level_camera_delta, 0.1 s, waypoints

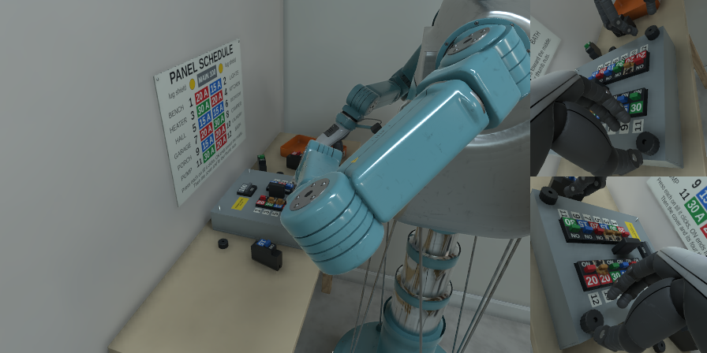R 160 527 913, 0 100 0, -96 0 -27, 34, tips 15 22 125, 24 71 126, 6 71 125. L 83 525 712, 0 100 0, 25 0 -97, 33, tips 15 -23 124, 24 -71 126, 7 -71 125. Base. Camera 631, -2 51 86, 100 3 0

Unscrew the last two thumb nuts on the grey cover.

R503528498500501500501t499499499i500500500m500500500 L507511500500519500499t500500500i500501499 B500500500
